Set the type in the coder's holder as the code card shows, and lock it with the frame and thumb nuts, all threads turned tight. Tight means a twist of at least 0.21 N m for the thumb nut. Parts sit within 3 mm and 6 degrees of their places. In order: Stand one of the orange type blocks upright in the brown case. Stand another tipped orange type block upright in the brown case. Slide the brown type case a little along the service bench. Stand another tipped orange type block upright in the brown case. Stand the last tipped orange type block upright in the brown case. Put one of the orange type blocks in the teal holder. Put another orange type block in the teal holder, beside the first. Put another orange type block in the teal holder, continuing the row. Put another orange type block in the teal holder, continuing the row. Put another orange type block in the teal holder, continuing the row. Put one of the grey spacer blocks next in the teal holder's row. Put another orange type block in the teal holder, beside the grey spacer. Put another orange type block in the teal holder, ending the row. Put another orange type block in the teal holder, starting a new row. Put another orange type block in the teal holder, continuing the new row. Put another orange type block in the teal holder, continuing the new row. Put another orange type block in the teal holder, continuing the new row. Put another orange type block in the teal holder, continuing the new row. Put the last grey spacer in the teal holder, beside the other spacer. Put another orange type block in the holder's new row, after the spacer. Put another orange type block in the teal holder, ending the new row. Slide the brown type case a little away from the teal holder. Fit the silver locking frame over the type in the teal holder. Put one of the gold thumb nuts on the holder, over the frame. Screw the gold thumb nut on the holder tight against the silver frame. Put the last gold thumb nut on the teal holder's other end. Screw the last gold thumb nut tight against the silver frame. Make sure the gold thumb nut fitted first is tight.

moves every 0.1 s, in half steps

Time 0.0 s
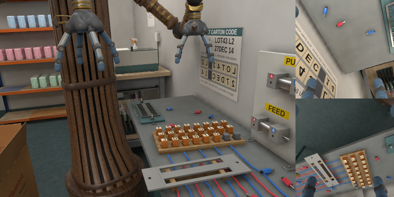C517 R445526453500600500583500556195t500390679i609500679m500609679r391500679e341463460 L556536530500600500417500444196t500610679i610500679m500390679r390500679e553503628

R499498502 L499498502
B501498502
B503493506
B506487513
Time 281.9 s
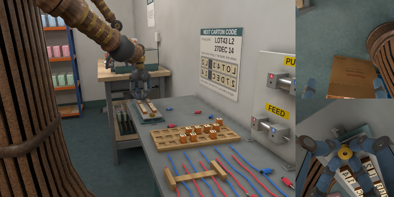C517 R485599583500600500556500417030t500476679i525500678m500525679r476500679e471516479 L447562651500600500593500463196t500610679i610500679m500390679r390500679e391406624

R498496498500404500500
R498498496500404500500t500499500i501500500r499500500
R498498498500402502500t500499500
R500496498500402502500e506480508
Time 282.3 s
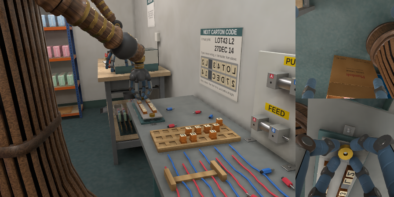C517 R485599583500600500597500477033t500474678i527500678m500527678r474500679e474514479 L447562651500600500593500463196t500610679i610500679m500390679r390500679e391406624

R498496496502404500500i500500501
R498498496502404500500
R498498498500404500500e503478514
R500498498500404500500
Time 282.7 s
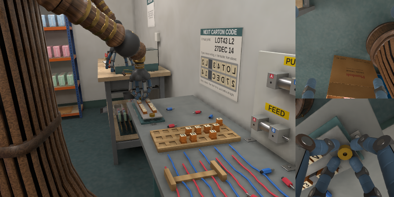C517 R485599583500600501587500549034t500474678i527500679m500527678r474500679e477511479 L447562651500600500593500463196t500610679i610500679m500390679r390500679e391406624

R498498498500404500500
R498498498500404500500
R498496498500404500500e501480514
R498496496500402500500
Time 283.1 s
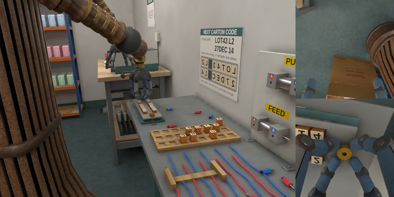C517 R485599583500600501531499595034t500474678i527500679m500527678r474500679e479508480 L447562651500600500593500463196t500610679i610500679m500390679r390500679e391406624

R498498496500402500500e501480514
R496498498500404500500
R498496498500406500500e499478514
R496498496500408500500
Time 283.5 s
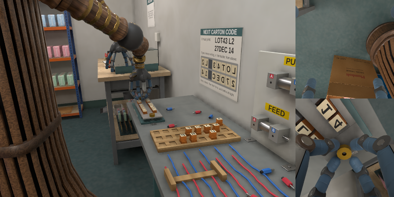C517 R485599583499600500458500591034t500474678i527500679m500527678r474500679e481505481 L447562651500600500593500463196t500610679i610500679m500390679r390500679e391406624

R500496498500408500500
R498498498500408500500
R498498498500408500500e495482512
R496498496500408500500
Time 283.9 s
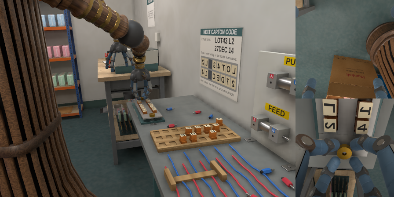C517 R485599583499600500409499541034t500474678i527500679m500527678r474500679e481502481 L447562651500600500593500463196t500610679i610500679m500390679r390500679e391406624

R498496498502408498500
R498498498502406500500
R498498496500406500500
R498498496500408500500e495486512
